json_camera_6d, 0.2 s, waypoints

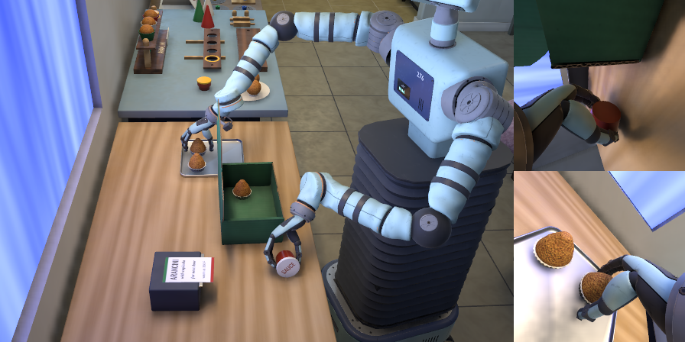R -188 -74 1704, -4 80 60, -100 -3 -3, 68, tips 12 -1 105, 17 80 105, 3 80 105. L 70 225 1306, 10 99 -8, 98 -8 17, 47, tips 13 -8 105, 18 -66 105, 3 -68 105. Base. Camera 989, 4 -80 -60
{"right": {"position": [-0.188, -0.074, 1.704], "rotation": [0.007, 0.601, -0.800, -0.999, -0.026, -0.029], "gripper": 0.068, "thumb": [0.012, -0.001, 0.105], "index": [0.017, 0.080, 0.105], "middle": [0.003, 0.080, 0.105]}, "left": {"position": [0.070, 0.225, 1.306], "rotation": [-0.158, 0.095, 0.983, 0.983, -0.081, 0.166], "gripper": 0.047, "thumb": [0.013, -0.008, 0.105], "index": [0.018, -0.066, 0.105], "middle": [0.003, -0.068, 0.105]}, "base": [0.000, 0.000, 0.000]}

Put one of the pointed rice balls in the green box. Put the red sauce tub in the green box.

{"right": {"position": [-0.187, -0.074, 1.703], "rotation": [0.007, 0.601, -0.799, -0.999, -0.026, -0.029], "gripper": 0.068, "thumb": [0.012, -0.001, 0.105], "index": [0.017, 0.080, 0.105], "middle": [0.003, 0.080, 0.105]}, "left": {"position": [0.070, 0.225, 1.306], "rotation": [-0.158, 0.095, 0.983, 0.983, -0.082, 0.166], "gripper": 0.032, "thumb": [0.014, -0.015, 0.104], "index": [0.018, -0.062, 0.105], "middle": [0.003, -0.066, 0.105]}, "base": [0.000, 0.000, 0.000]}
